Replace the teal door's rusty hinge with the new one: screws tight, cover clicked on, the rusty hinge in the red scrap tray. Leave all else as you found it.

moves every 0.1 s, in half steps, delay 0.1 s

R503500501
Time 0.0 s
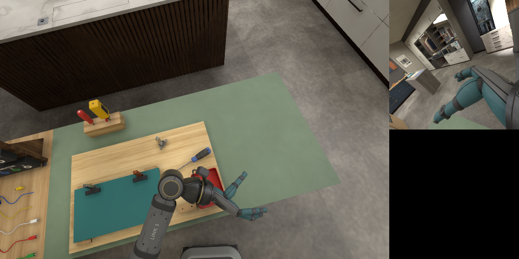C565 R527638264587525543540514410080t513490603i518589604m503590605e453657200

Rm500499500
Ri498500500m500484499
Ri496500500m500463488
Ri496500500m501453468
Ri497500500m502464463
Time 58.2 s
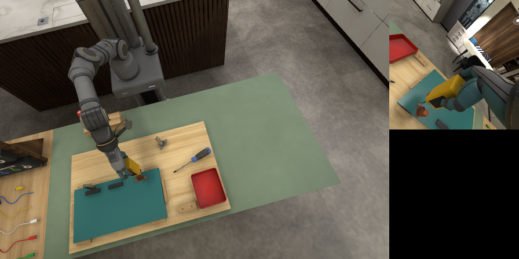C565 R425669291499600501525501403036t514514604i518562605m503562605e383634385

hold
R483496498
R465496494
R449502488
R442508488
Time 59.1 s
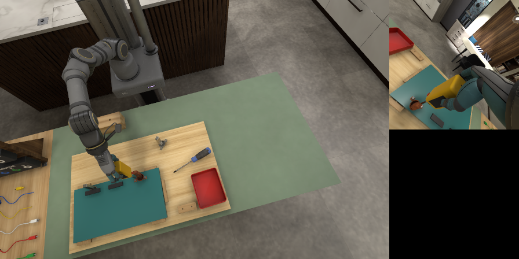C565 R415671288500600501525501403036t514514604i518562605m503562605e378635385

hold
R496502500
hold
hold
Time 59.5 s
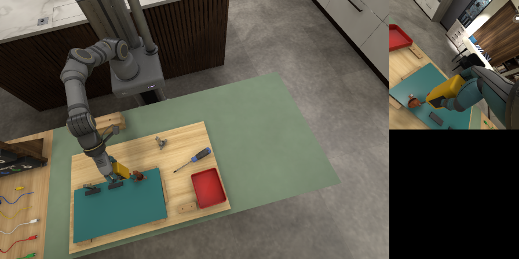C565 R413672288500600501525501403036t514514604i518562605m503562605e377635385

hold
hold
hold
R497498499
R495500498
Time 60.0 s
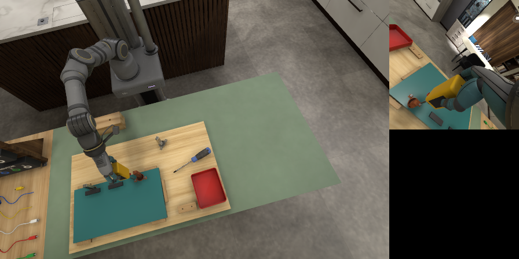C565 R413672288499600501525501403036t514514604i518562605m503562605e377635385

R495504498
R496506497
R497508499
R500508500
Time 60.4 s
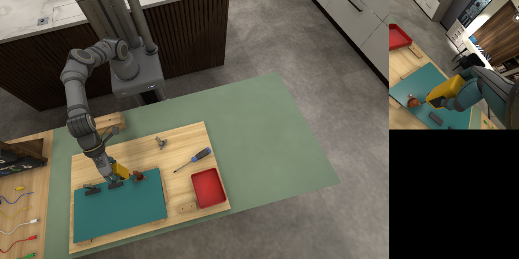C565 R413673287500600501525501403036t514514604i518562605m503562605e377635385

R498508501
R498506501
R498508501
R500508500
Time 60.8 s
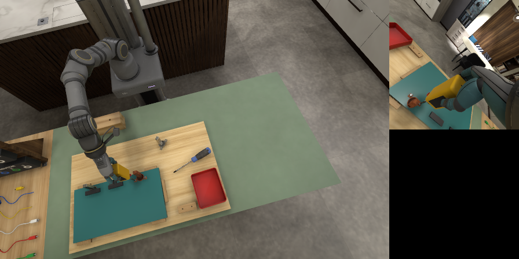C565 R413675287500600501525501403036t514514604i518562605m503562605e377635385

R501508502
R500512500
R500514500
hold
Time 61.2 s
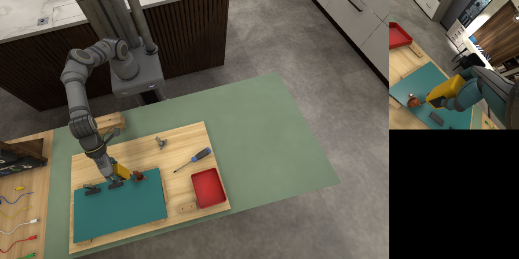C565 R413675287500600501525501403036t514514604i518562605m503562605e376635385

R499516498
hold
R499514498
hold
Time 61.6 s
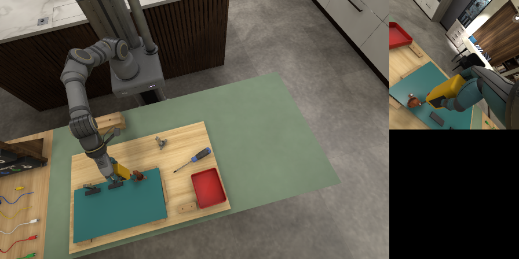C565 R413675287500600500525500403036t514514604i518562605m503562605e376635385

hold
R499512498
hold
hold
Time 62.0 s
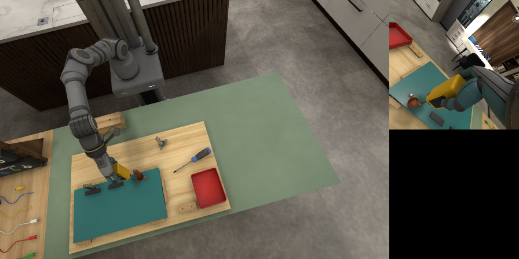C565 R413675288500600500525500403036t514514604i518562605m503562605e376635385

hold
R499512498
hold
hold
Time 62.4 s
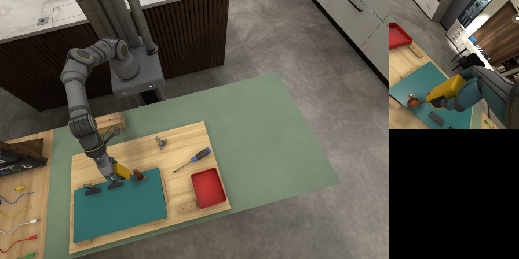C565 R413675288500600500525500403036t514514604i518562605m503562605e376635385

R501514497
R501514497
R501514497
hold
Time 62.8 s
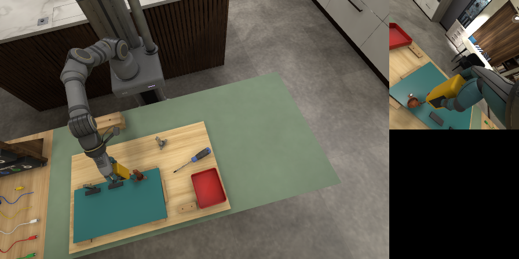C565 R413674288500600500525500403036t514514604i518562605m503562605e377635385

R499514498
hold
hold
R499514498
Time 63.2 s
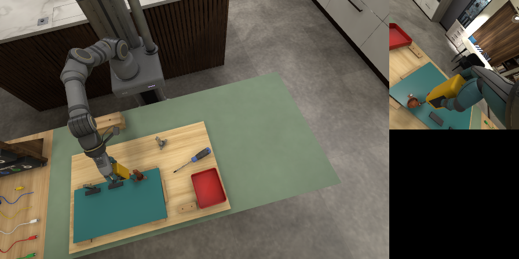C565 R413674288500600500525500403036t514514604i518562605m503562605e377635385

hold
hold
R501514497
hold
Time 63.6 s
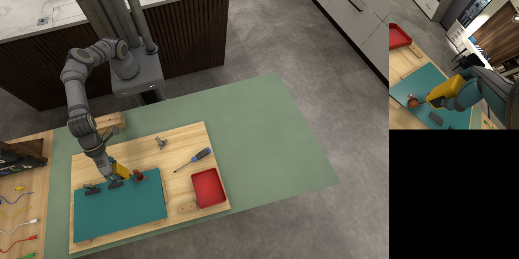C565 R413674288500600500525500403036t514514604i518562605m503562605e377635385

hold
hold
R499514498
hold
